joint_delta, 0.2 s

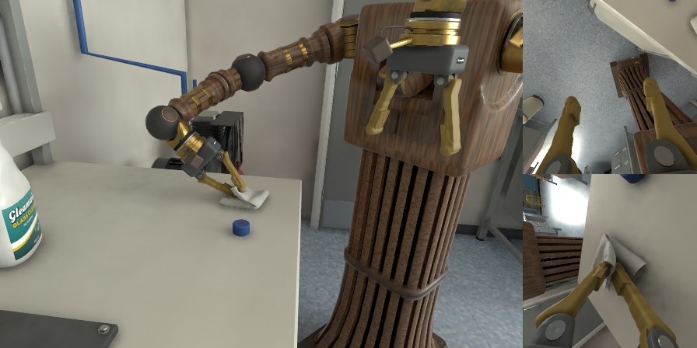R joints 72 22 93 44 -56 -97 -27, 498 -142 908, -54 52 -67, 48 -47 -75, 2. L joints 152 14 21 111 -30 -49 34, 429 186 1102, 0 0 -100, 0 -100 0, 100. Torso joints 459. Camera 889 425 1230, -58 -72 -38, -79 62 3

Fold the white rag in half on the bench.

R502502499484502493488498
